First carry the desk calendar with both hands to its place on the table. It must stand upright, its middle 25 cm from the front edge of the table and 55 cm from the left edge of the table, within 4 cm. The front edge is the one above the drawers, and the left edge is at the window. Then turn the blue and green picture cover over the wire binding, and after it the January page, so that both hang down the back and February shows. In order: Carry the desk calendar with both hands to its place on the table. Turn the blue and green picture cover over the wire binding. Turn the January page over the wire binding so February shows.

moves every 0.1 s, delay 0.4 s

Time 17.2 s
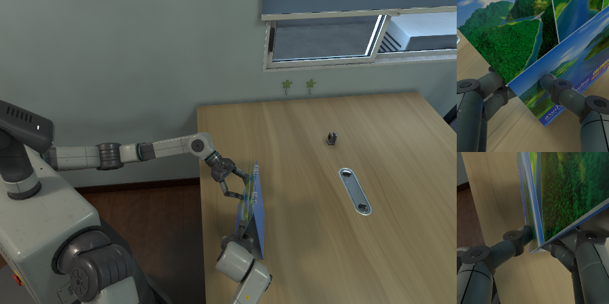C547 R510726367508576565598507480000t500493644i512509646m488509646e461708248 L515718407567555449430523432016t500517644i512484646m488483646e385710442

R506497534501494499500 L499498532501492499500
R506496527501495499500 L499498527501493499500
R506497522501496500500 L499499522500494499500
R505497520501496500500e509524525 L499499520500495499500
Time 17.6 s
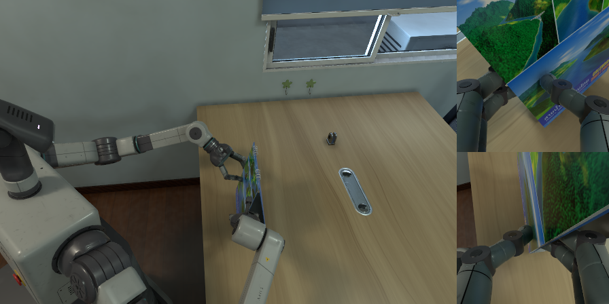C547 R515726389499576565600507493000t500493644i512509646m488509646e489693261 L514718428573554459440522423016t500516644i512483646m488483646e380709449

R504497522501496500500e504542531 L499499521501495500500
R505498531500495500500e506546543 L499498530501493500500
R508497542500493499500 L498498540500491499500
R509497549501491499500 L498499546500491499500
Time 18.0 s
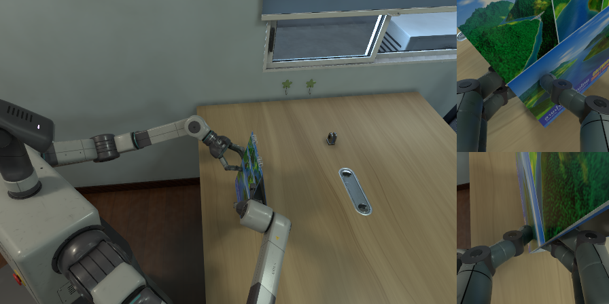C547 R518726398496576565600506499000t500493644i512509646m488509646e497685267 L514718438576554464445522419016t500517644i512483646m488483646e378708451

R510497551501491500500 L499499548501490500500
R508499545500492500500 L499500542501491500500
R506501538500493499500 L499503535501492499500
R503506528 L499508525501494499500
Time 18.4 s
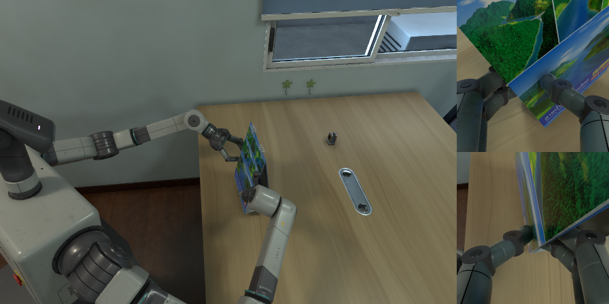C547 R521726413490576565599506508000t500493644i512509646m488509646e500701284 L514718452579554471453522414016t500517644i512484646m488483646e377706453

R501512517501498500500t500518490 L499512515501496500500
R499513508 L499513506
R498510503 L499511502
R498506501 L499507500
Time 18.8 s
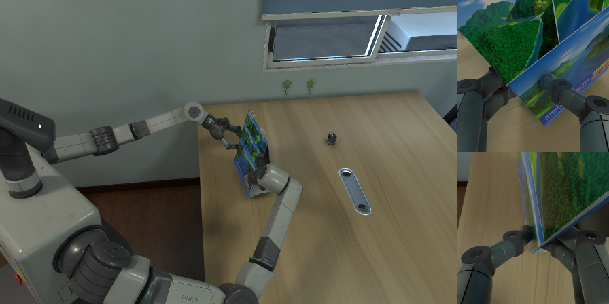C547 R525727431483576563598506520000t500493644i512509646m488509646e503707307 L514720470581554479463522410016t500517644i512484646m488483646e377703456

R497504500 L499505499
R497501500 L499502499501499499500
hold
hold
